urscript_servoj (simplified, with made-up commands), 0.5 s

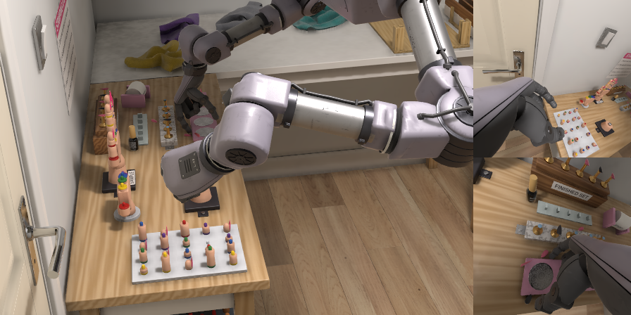R joints -28 39 108 29 -72 53, 249 -442 36, -38 32 -87, 66 -56 -50, 52, tips 15 1 124, 25 91 126, 5 44 74, -11 40 66, -27 38 59. L joints 3 58 114 95 -67 23, 441 312 310, -29 -67 -69, -96 25 16, 24, tips 15 -20 125, 23 -73 125, 5 -43 74, -11 -40 66, -27 -38 59. Torso joints 617. Base. Camera 675 1431 949, -24 -85 -47, -96 29 -5
right: servoj([-0.4967, 0.6772, 1.8896, 0.4974, -1.2581, 0.9288])
right: rq_move(117)
right: set_thumb([0.015, 0.001, 0.124])
right: set_index([0.025, 0.091, 0.126])
right: set_middle([0.005, 0.044, 0.074])
right: set_ring([-0.011, 0.040, 0.066])
right: set_little([-0.027, 0.038, 0.059])
left: servoj([0.0451, 1.0156, 1.9870, 1.6634, -1.1756, 0.4018])
left: rq_move(193)
left: set_thumb([0.015, -0.020, 0.125])
left: set_index([0.023, -0.073, 0.125])
left: set_middle([0.005, -0.043, 0.074])
left: set_ring([-0.011, -0.040, 0.066])
left: set_little([-0.027, -0.038, 0.059])
set_torso([0.617])
set_base([0.000, 0.000, 0.0000])

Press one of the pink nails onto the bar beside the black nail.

right: servoj([-0.4612, 0.5762, 1.9159, 0.4192, -1.3322, 0.9035])
right: rq_move(115)
right: set_index([0.025, 0.093, 0.125])
right: set_little([-0.027, 0.038, 0.060])
left: servoj([0.0449, 1.0165, 1.9868, 1.6645, -1.1752, 0.4015])
left: set_thumb([0.014, -0.019, 0.124])
left: set_little([-0.027, -0.038, 0.060])
